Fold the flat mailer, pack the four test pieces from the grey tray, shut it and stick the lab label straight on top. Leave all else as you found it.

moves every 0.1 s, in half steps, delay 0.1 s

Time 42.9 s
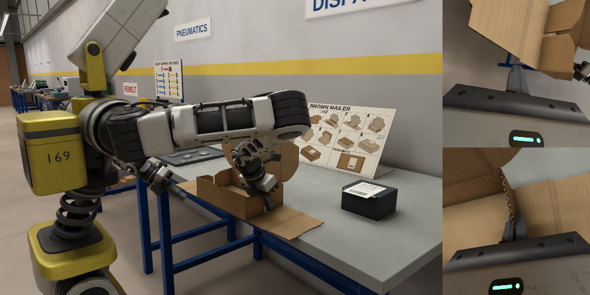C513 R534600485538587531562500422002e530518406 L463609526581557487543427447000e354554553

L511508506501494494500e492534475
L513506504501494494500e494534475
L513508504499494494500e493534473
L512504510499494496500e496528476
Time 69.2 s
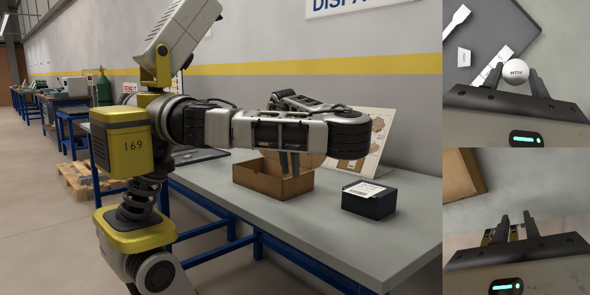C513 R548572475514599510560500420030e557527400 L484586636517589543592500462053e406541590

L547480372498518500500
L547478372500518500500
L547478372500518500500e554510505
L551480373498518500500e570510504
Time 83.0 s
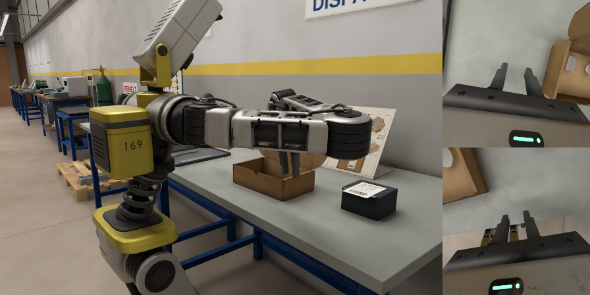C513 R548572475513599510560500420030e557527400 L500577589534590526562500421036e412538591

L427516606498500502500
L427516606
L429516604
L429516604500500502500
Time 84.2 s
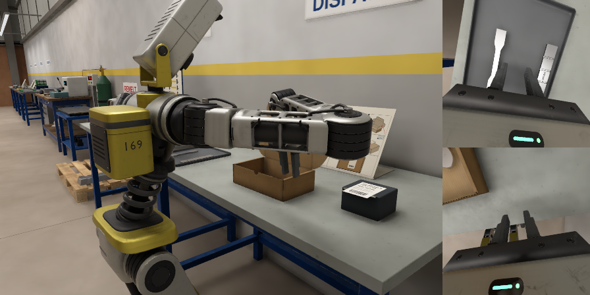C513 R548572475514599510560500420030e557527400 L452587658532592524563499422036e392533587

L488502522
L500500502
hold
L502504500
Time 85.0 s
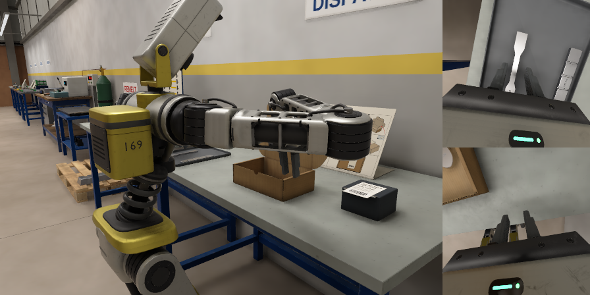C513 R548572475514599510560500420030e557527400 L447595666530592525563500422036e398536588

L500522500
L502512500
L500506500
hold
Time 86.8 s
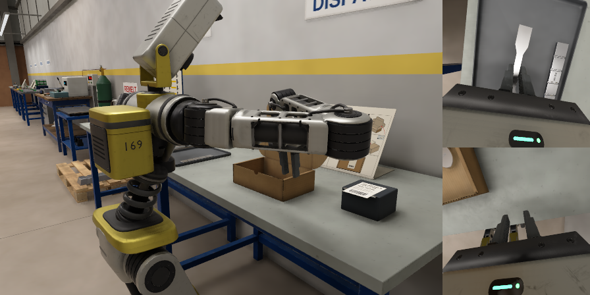C513 R548572475514599510560500420030e557527400 L453589658532592521554501416012e394533587

L574482392498540500500
L575482394498542498500
L575482394498542498500
L575482394498542500500
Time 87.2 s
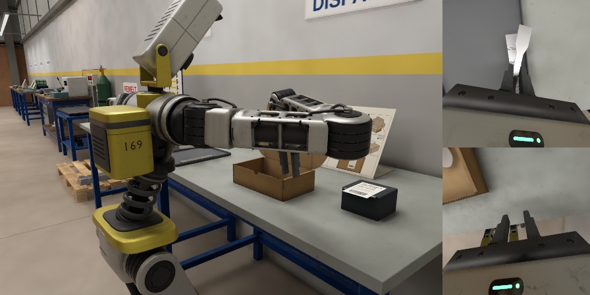C513 R548572475514599510560500420030e557527400 L469585635537592511526501403012e390531586

L575482394500542500500
L573482394500540500500
L573482394498540500500e543510515
L571480394498540500500e556510517
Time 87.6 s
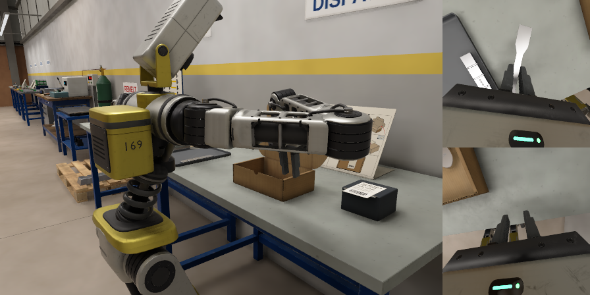C513 R548572475514599510560500420030e557527400 L485582611538592499495501400012e396534588

L571482394500540498500e564514515
L569488393500538498500e567516513
L567492393498536500500e577514511
L566498391498534500500
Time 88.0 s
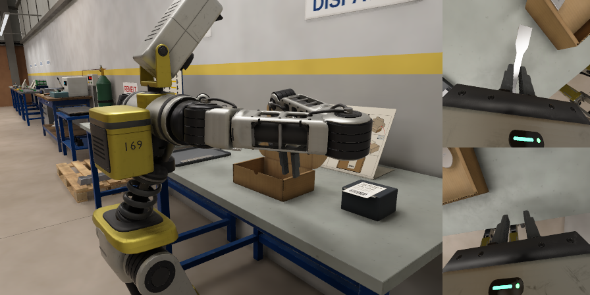C513 R548572475514599510560500420030e557527400 L500578588536592487466501406012e409537591

L564504389500532500500
L564506389500530500500
L564506391500528500500
L564506391500528498500
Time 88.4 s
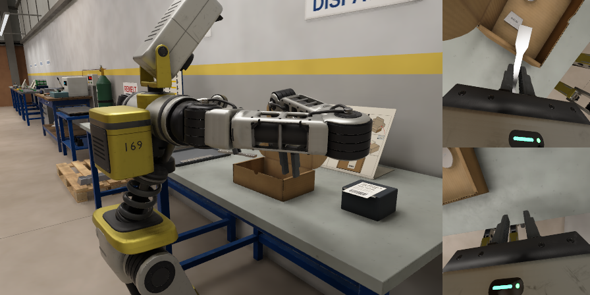C513 R548572475514599510560500420030e557528400 L515578564531592478444500417012e428540592

L562506392500530498500
L555510399498530500500
L550516412500528500500
L536538439500518498500
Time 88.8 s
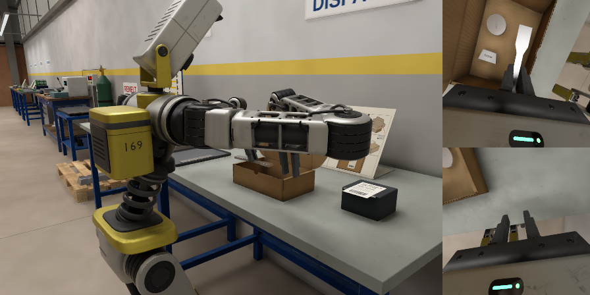C513 R548572475514599510560500420030e557528400 L527580543527592472428500430012e450543586

L522562464
L507578484
L501580496
L500562500
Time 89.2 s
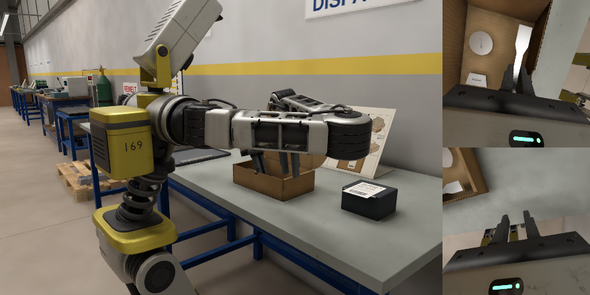C513 R548572475514599510560500420030e557528400 L534590531524592469421500438012e457549580

L498538502
L498518502
L500510500500500500511
hold
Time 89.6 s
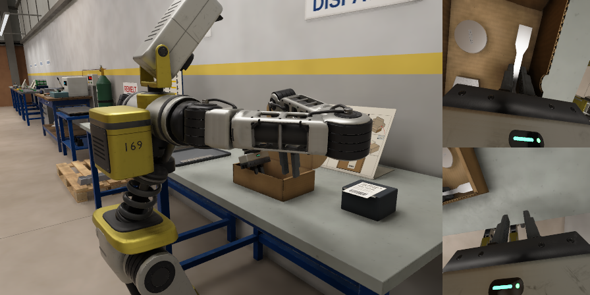C513 R548572475514599510560500420030e557528400 L534602531524592469421500438012e456554579

hold
hold
hold
hold
L500472500
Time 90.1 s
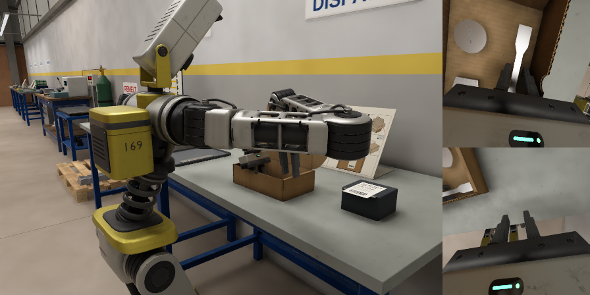C513 R548572475514599510560500420030e557528400 L534602531524592469421500438023e456554579

L500440500
L499414504
L492408512500498502504
L478426538500484502500
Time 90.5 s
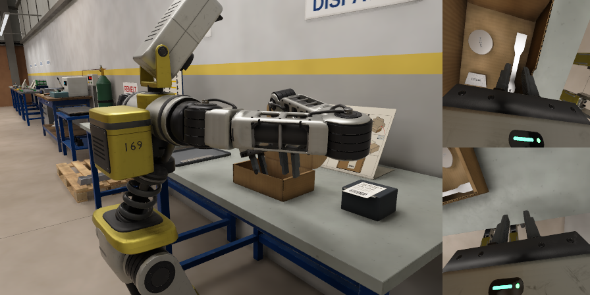C513 R548572475514599510560500420030e557528400 L534591532524592469421500438023e457549581

L463454567503470504509
L447476592503460506500
L440488608503454506505
L435494613503450506500
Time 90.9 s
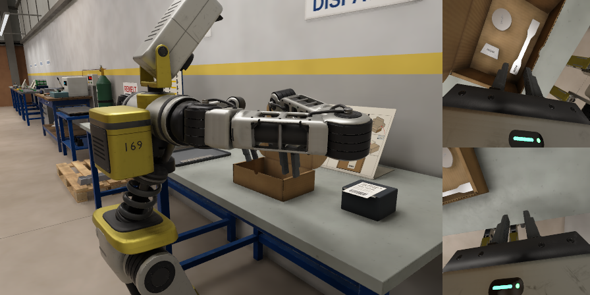C513 R548572475514599510560500420030e557528400 L524579548528593478439499421037e447543587

L435494615503450506505e406480520
L435494615503452506500e409478514
L433496613503452506503e416480507
L432500611503452506500e421482502
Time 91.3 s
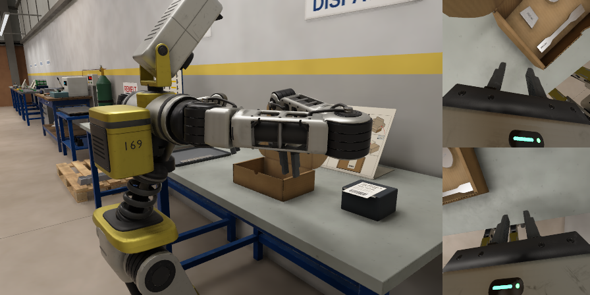C513 R548572475513599510560500420030e557527400 L510578573530595491472499404045e426539592

L432504611503454506500e431480498
L428514610501456506500
L425520606499456506500
L425524605499456506500
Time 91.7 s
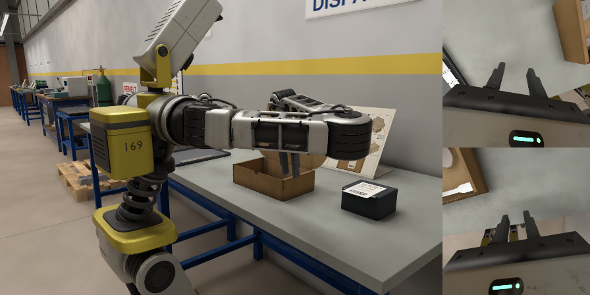C513 R548572475514599510560500420030e557528400 L494580597528596502507500400045e409535591

L425524605499456506500
L425524606499456506500
L425524606499456506500
L425526605499458506500
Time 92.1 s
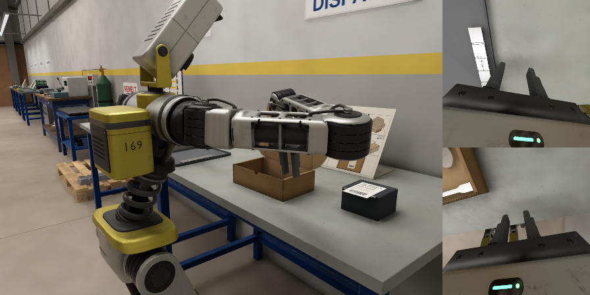C513 R548572475514599510560500420030e557527400 L479584618522597508536499407045e399533589

L427522596501460504500
L455514559500476502500
L485504519500492502500
hold
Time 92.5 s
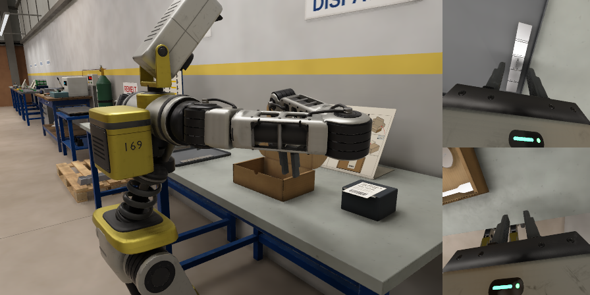C513 R548572475514599510560500420030e557528400 L465589637517598512559500420045e397533588

hold
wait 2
L502500500
hold
L502500500
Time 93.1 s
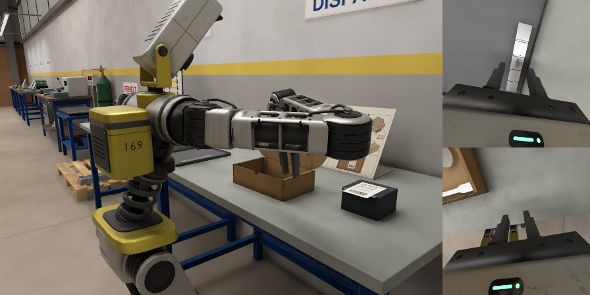C513 R548572475514599510560500420030e557528400 L465589637516598512560500420045e397534588

hold
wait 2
L500534502500498500500
L503564506500496498500
L503558504
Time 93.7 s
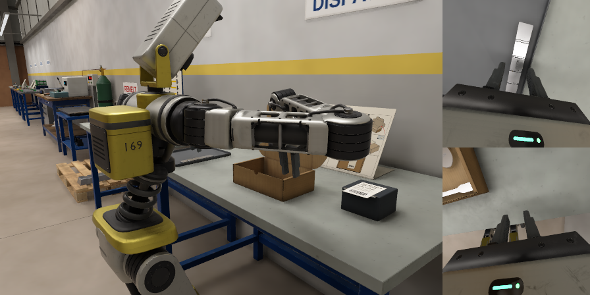C513 R548572475514599510560500420030e557527400 L466591637516598513560500420045e398534589

L500532500
L500518498
L500516500
L500514500
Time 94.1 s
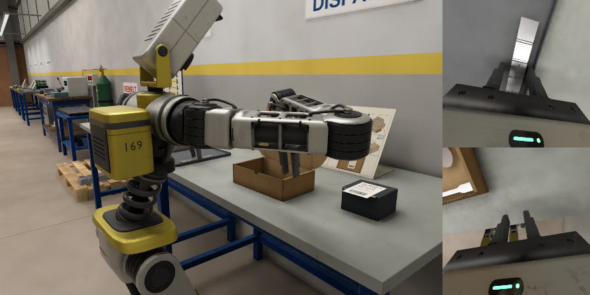C513 R548572475514599510560500420030e557527400 L466601637517598513561500421045e399537589

L500508500
L500504500
hold
hold
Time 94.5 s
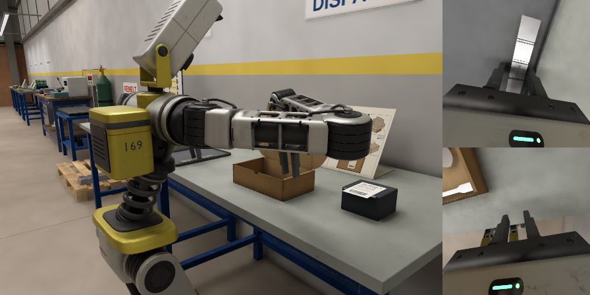C513 R548572475514599510560500420030e557528400 L466603637517598513561500421045e399537589

L500500500500500500460
L500500500500500500460
L500500500500500500460
hold
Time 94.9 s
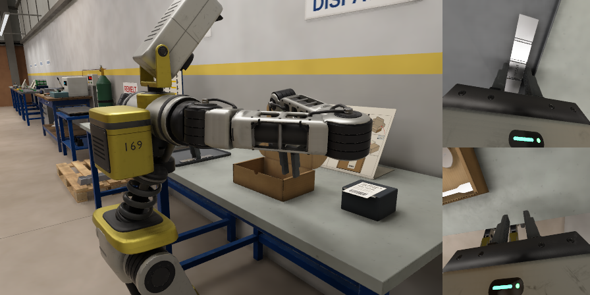C513 R548572475514599510560500420030e557528400 L466603637517598513561500421032e399537589

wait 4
L500478500
L504456497500502500500
L515440481500510500500
L529438458500520500500
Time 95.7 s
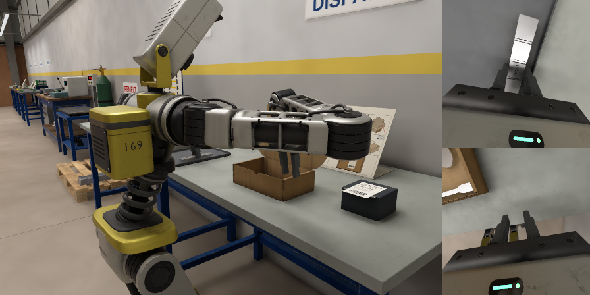C513 R548572475514599510560500420030e557528400 L466598637517598512561500420032e398536589

L550446428500534500500e505486503
L567462405500548500500e515492505
L577470393500554500500e530500509
L576470391500554500500
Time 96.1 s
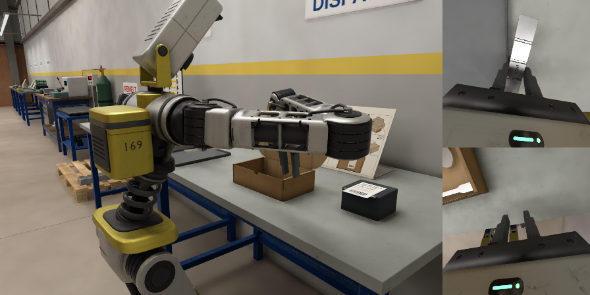C513 R548572475514599510560500420030e557527400 L474588625519598509544500410032e400534589

L575468394500552500500
L575468394498552500500
L577472393498552500500
L577478393500552500500
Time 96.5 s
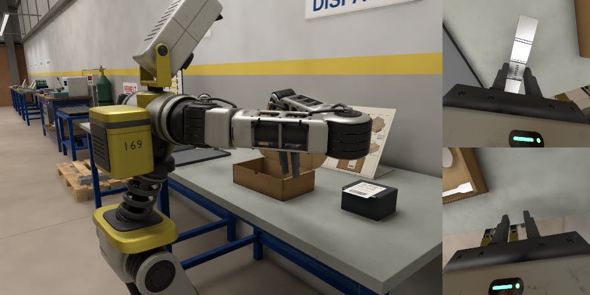C513 R548572475514599510560500420030e557527400 L491581602521598502505501400032e410535592

L579488395500548500500
L581498396500544500500
L584504398500542500500e601508486
L583506396500540498500e604504478
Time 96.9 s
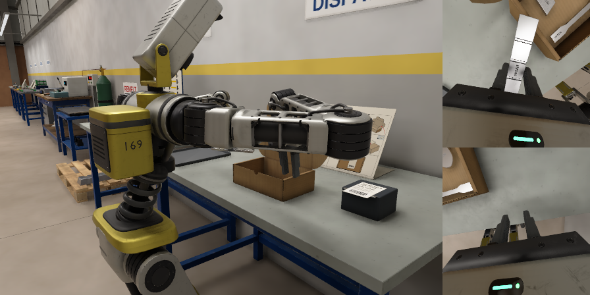C513 R548572475514599510560500420030e557527400 L508577579519598494467500406032e430538592

L584506398500540498500e608506467
L582508398500542500500e608504457
L578508403500542500500e597498453
L570514413500538498500e586504448
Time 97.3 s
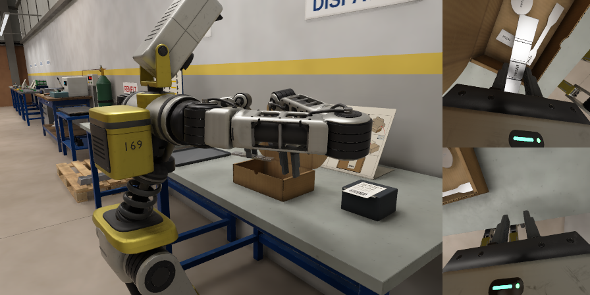C513 R548572475514599510560500420030e557527400 L529579553515598487436500423032e454539585

L552538436498526498500e558516457
L532562462498512498500
L514578485500504498500
L504584497
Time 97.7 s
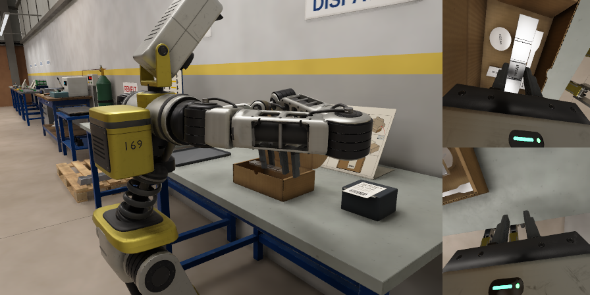C513 R548572475514599510560500420030e557527400 L541587539513598484422500438032e468542576

L500566502
L498540502
L498518500
L500510500500500500511
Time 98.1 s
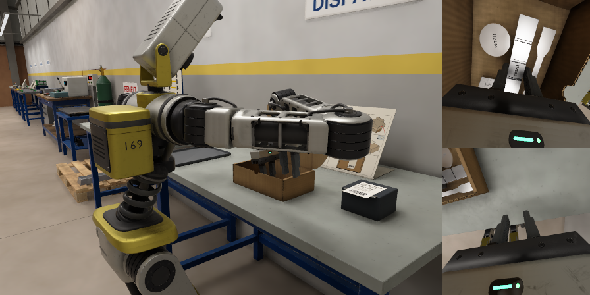C513 R548572475514599510560500420030e557527400 L541601538513598484421500438032e467548574

hold
L500500500
hold
hold
hold
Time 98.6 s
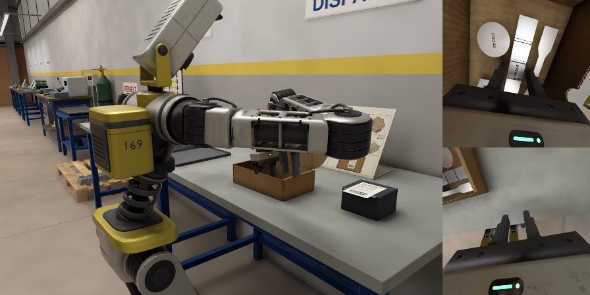C513 R548572475514599510560500420030e557527400 L541603538513598484421500438043e467549574

hold
hold
L498500502
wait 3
R520486521502474500504 L500472498
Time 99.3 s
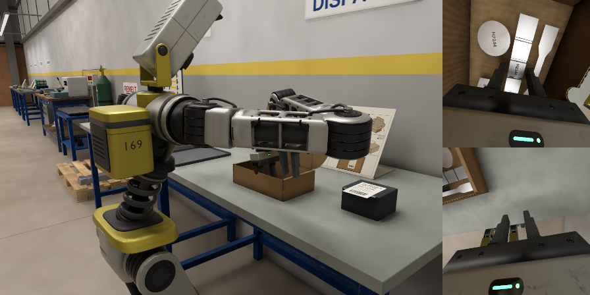C513 R548572475514599510560500420030e557527400 L541602539513598484421500438043e467549574

R537472540502448502507 L500440498
R543468547502438502500 L498414500
R543468547504436499504 L495406507
R543468547504436499500 L484410525
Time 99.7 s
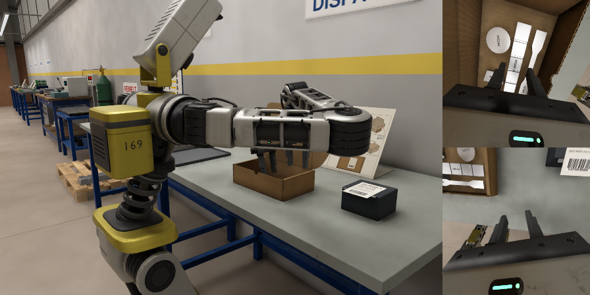C513 R554567482509598515581502442037e559527404 L541591538513598484421501438043e467543575

R545468547504438501503 L470420548498500500503
R545468547504438501500 L458430570
R542468545504438499504 L449438582
R542470545504436499500 L446440587498500500500
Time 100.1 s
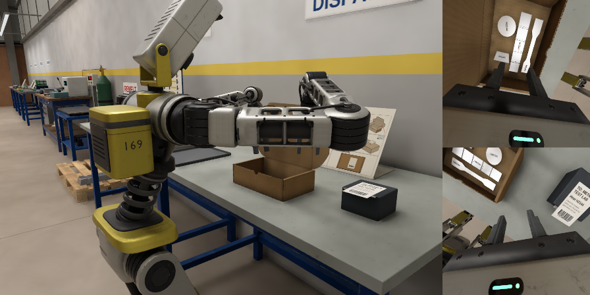C513 R565559494498598520600504492048e561526412 L534571551514598483421500438046e461535582

R544470545506438499500 L446440587498500500504
R548474544508442501500 L446440589
R550478540511448502500 L452442588498500500500
R554486539517458505500 L476450585493500495500
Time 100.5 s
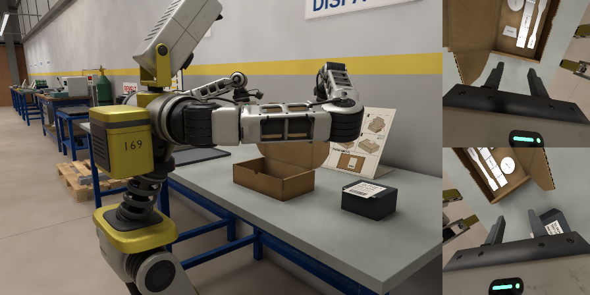C513 R575553504487597522593504537048e563524424 L522558570514597482421500438050e448529589

R556490539522468508503 L504462582486500488500
R559494538524474510500 L538476579477500484500
R557496535524478508500 L559488573472500480500
R536498522515486505500 L544496545481500485500
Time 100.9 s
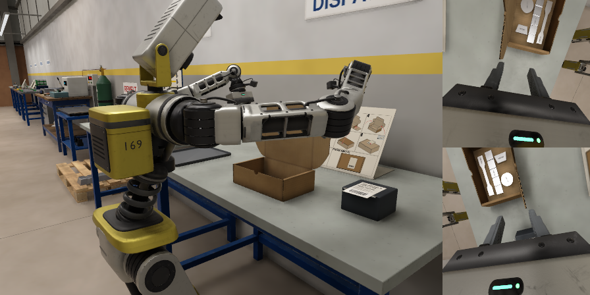C513 R587551512474591532581502558051e563524436 L525550588523592469421499438050e446527589

L517500515
hold
hold
hold
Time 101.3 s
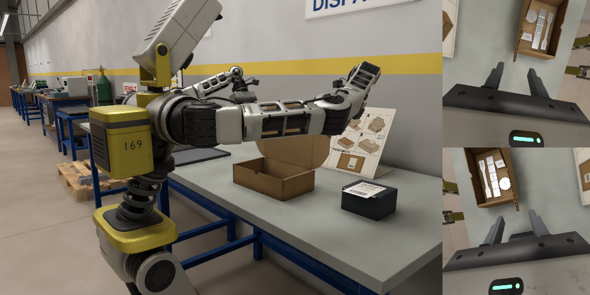C513 R590550514471589535579501562051e562523441 L529550591528589464421499438050e450526588

hold
R494532511 L514532487
R488562522500500500479 L526562475500500500481
R487560520 L522560476500500500500
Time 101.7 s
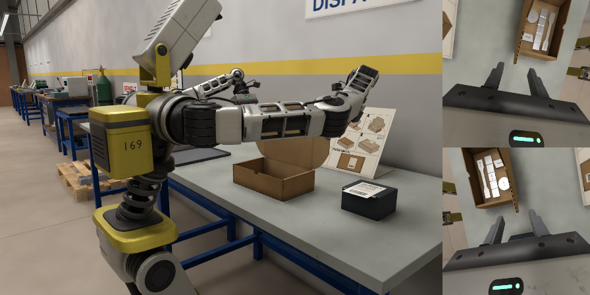C513 R589555515472589535579501562048e562524441 L531555590528589464421499438050e450527588

R490536514500500500486 L511536484500500500472
R493518507 L505518491
R497510505 L505512495
hold
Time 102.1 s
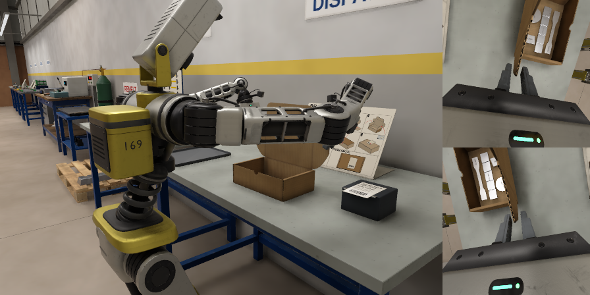C513 R587562518472589535579501562019e562529441 L533562587528589464421499438020e451532587

R498502500
R498500500500500500480 L498498500500500500480
R500500500
L500500500
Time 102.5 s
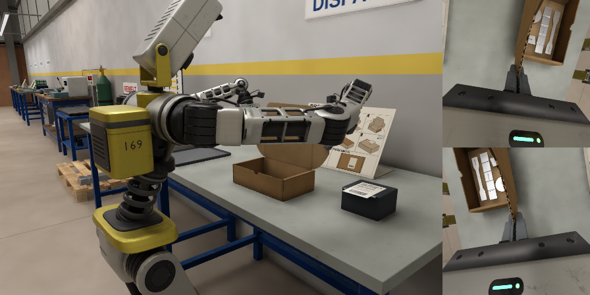C513 R587563518472589535579501562002e562530441 L534563586528589464421499438003e451532587

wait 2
R489500494500526500500 L492500489500472500500
R476500488500554498500 L484500478500444500500
R469500487502564498500 L481500473502436500500
R470500491500564500500e499500435 L485500472500436500500
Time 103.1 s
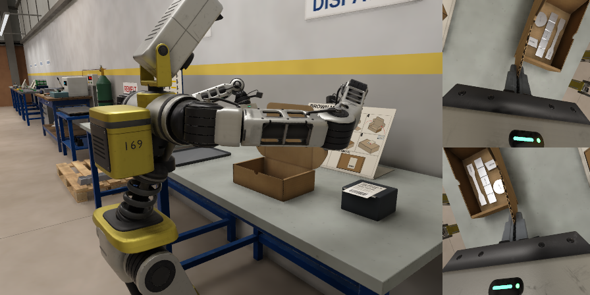C513 R585563517480589540590500545002e563531433 L532563585535589471436500423002e444534589

R469498497500564502500e498492454 L489500470498436500500
R468498502500564502500 L493500469498436502500
R468500506500564500500 L496500468498436500500
R469500507500564500500 L498500466500436500500
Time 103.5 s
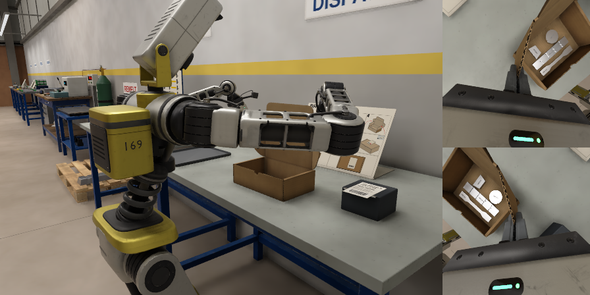C513 R579563515499589545600500503002e563531422 L529563579544589488474500403002e436535591

R469500509500564500500 L502500467500438500500
R470500513502564500500 L504502467500438498500
R470502515504564497500 L506504466501436496500
R472504515507564495500 L508506466503438491500
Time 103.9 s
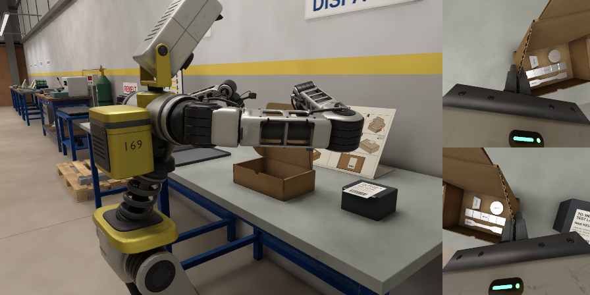C513 R571563517523588540587500450002e563529424 L529563572545588514528501404002e440534591

R472508515512560490500 L509510468505442485500
R471514509518552485500 L503516469510448478500
R471526497528534473500 L491528471520466466500
R471534487532516464500 L481536475528484461500
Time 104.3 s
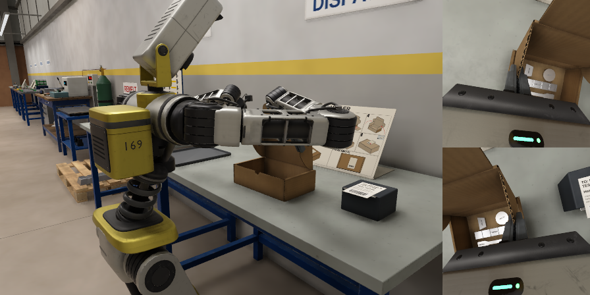C513 R565565520547582533557501418002e563531434 L530565565543582538567499426002e450536587

R479528485523504470500e499526484 L481530483523496470500
R490516492511498484500 L488518492514502485500
R497512496506498489500 L493514497509504492500
R497510496506498489500 L495514497509504492500e492500503
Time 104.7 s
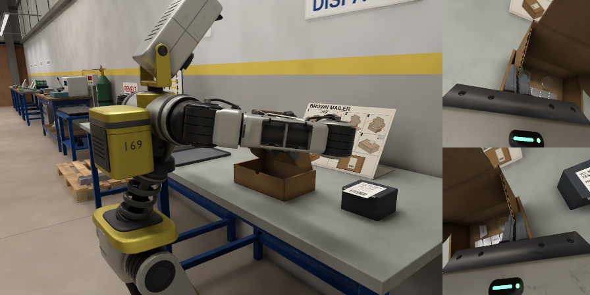C513 R560570517565563544553505415002e562536432 L526570561558562553570495429002e448542587

R497510494504496489500 L495514497509502492500e497492505
R497510494504496489500e499502494 L495512497509502492500e501486504
R493510497507496491500e502488502 L495512495509504492500e503476504
R483510505507496491500e507440527 L496512490509506492500e519444503
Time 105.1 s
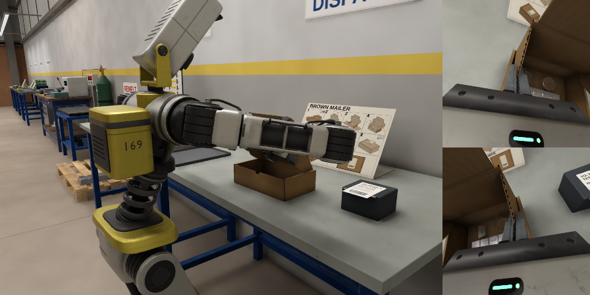C513 R560573516569554549555504417002e562538430 L525572560563554556568495427002e447541587

R488510500507496491500e504386548 L495512493509504492500e532410498
R499506494503496493500e498398537 L494510499505504495500e526428497
R503502493 Le510466496
hold
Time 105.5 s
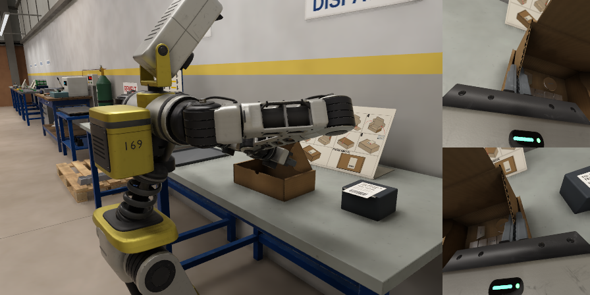C513 R558575516571547552557505418002e563522436 L524574560567547558567496426002e452527587

hold
R500500500500500500513 L500502500
hold
hold
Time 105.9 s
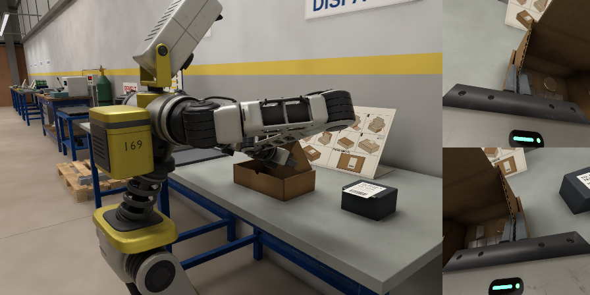C513 R559575515571546553558504418004e563521436 L524575560568546557566496425002e452526587

R500500500
R500500500498500502500
R483500485487502517500
R459498461470502538500e497460474
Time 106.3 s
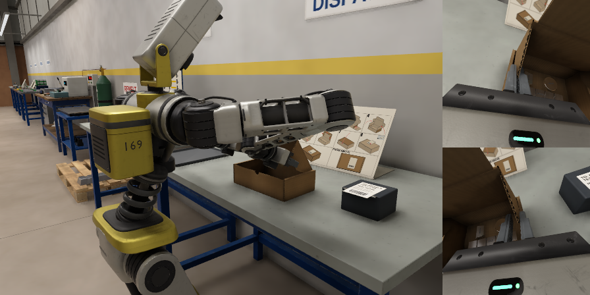C513 R558575515570549551557504418015e563520436 L524575560568546557566496425002e452526587

R468494447466500540500e496456452
R503492447475498531505e495466426
R535480455479486522500
R551458469479468518511
